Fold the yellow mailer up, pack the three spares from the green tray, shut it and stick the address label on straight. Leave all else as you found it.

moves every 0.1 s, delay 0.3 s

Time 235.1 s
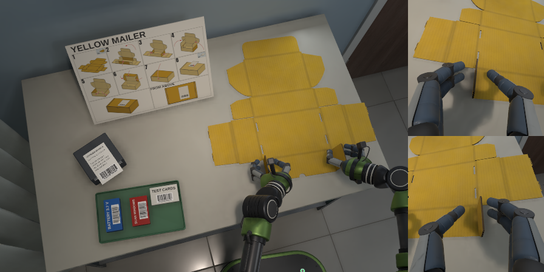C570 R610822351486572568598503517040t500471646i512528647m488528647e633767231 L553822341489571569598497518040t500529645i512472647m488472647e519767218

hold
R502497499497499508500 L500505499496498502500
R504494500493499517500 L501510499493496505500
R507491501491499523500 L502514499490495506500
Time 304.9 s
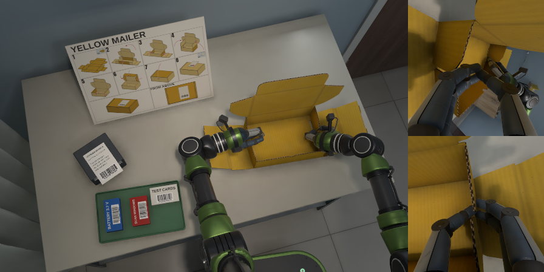C570 R597831372493583555599501512000t500493644i512506645m488504644e632769260 L546817363576558528555419520000t500508646i512500645m488501645e515763269

hold
hold
hold
hold
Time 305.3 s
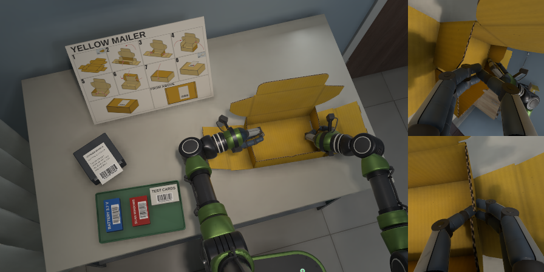C570 R597831372493583555599501512000t500493644i512506645m488504644e632769260 L546817364576559529555419520000t500508646i512501645m488502645e515763269

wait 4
Li500496501m500495501
hold
Ri500481490m500489495
hold
hold
Lt500497498
hold
hold
R500501499t500515492i500484492m500491496
R501499499500500500500t500506498i500494498m500497499 Lm500494502
R501498499t500499500i500501500m500501500
R501493500t500498500i500502500m500502500
R501471499t500497500i500503500m500503500 Li500495501
R504446498500499502500t500496500i500504500m500504500
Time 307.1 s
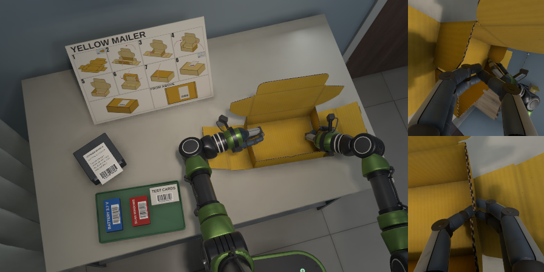C570 R598831372493583555599501511000t500492644i512507646m488505645e632769259 L546817364576559529555419520000t500509645i512502644m488502644e515763268

R517434499497499508500t500488500i500512500m500514501
R534437501494498516500t500483501i500517501m500519502 Lt500497499i500494502
R557458505491497522500t500485501i500515501m500517502
R574478508490496526500m500511501 Li500494502m500494501
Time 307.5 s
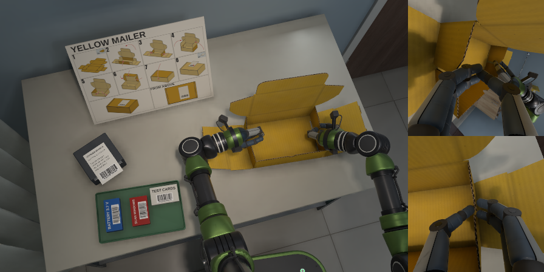C570 R599818371491583555599503512007t500487644i512512646m488510645e632769257 L546817364576559529555419520000t500509645i512502644m488501644e515763269

R586493511490496528500i500505500m500506500
R590500511490496529500t500498500
R589506511490496529500 Lm500494502
R584511509490497528500 Li500494502
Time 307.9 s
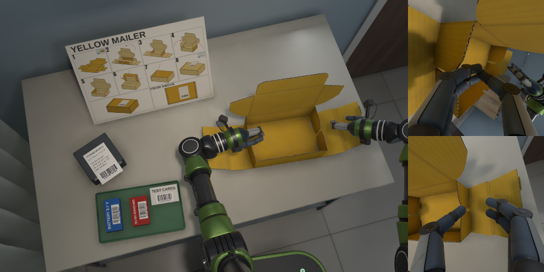C570 R618807372467583546594530514037t500472645i512527647m488526647e636768265 L546817364576559529555419520000t500509645i512502644m488501644e515763269

R561520506492497524500 Lt500498499
R533528501494498518500 Li500493502
R510535498495498514500
R498539497495499511500
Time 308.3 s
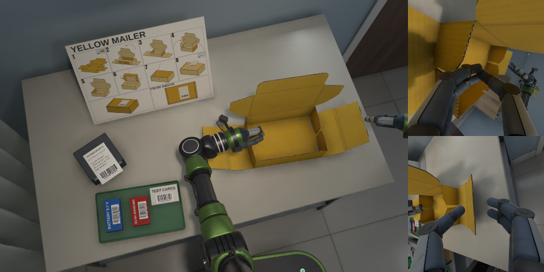C570 R644810374441572536580559514040t500471645i512528647m488528646e651762282 L546817364576559529555419520000t500509645i512502644m488501644e515763269

R496531497496499509500
R496520498 Lt500498499
hold
R499503499
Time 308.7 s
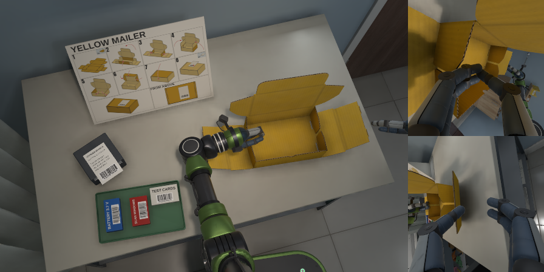C570 R646821373430563532569571512040t500471645i512528647m488528646e659754294 L546817364576559529555419520000t500509645i512502644m488501644e515763269

hold
hold
R488503497
R477504495499501499500 Lt500498499
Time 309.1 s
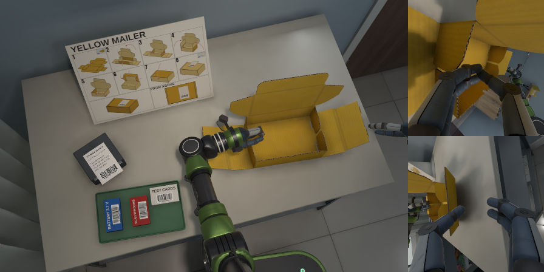C570 R646824373428562531568572512040t500471645i512528647m488528646e661752297 L546817364576559529555419520000t500509645i512502643m488501644e515763268

R468502493 Li500492502
R465496493
R464492493
R464490493 Li500492503
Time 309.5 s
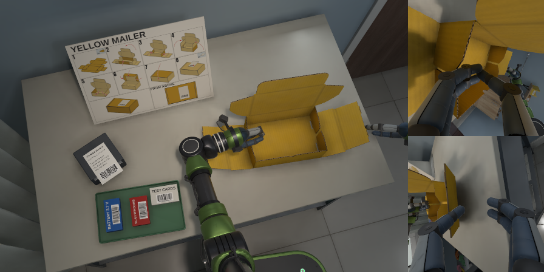C570 R641825372429563531569572511040t500471645i512528647m488528646e657756293 L546817364576559529555419520000t500509645i512502643m488501644e515763268

R464490493
R464489493 Lt500499499
R465487493
R466484494t500500501
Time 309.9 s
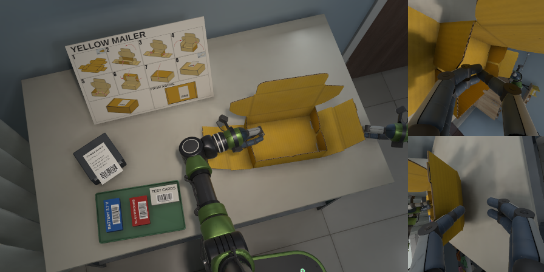C570 R630822370429564531569572510040t500471645i512528647m488528646e649762284 L546817364576559529555419520000t500509645i512502643m488501644e515763269

R467484494
R466487494t500499501
R465492494500500501500
R465496494500500502500t500498500
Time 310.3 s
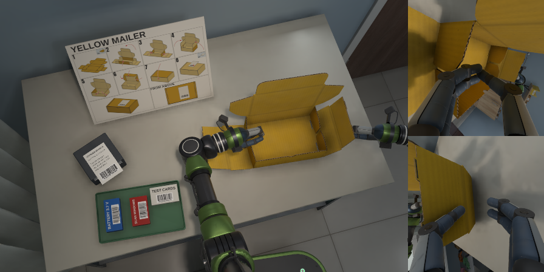C570 R619817368429564531569572510039t500472646i512528647m488528646e643765276 L546817364576559529555419520000t500510644i512502643m488501644e515763269

R471499495500500503500
R479501497t500498500 Lm500495502
R486501498500500502500
R490502499
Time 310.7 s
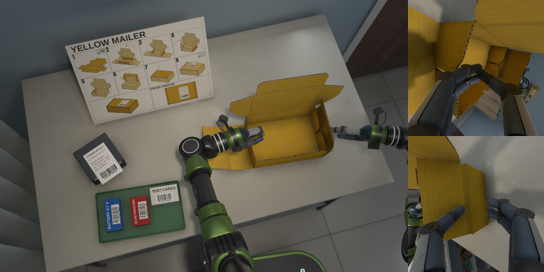C570 R608815366429563531568573510040t500471646i512528647m488528646e639767272 L546817364576559529555419520000t500510644i512502643m488501644e515763269

R492502499500500501500
hold
Rt500496501
Rt500495501
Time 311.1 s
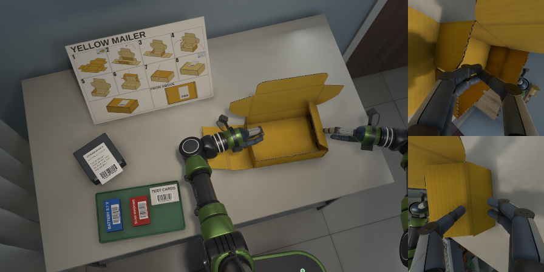C570 R605815366427561531566574510038t500473645i512528647m488528646e638767271 L546817364576559529555419520000t500510644i512502643m488501644e515763269

hold
Rt500494501
R495503499500500501500
R490505498499500502500t500494501
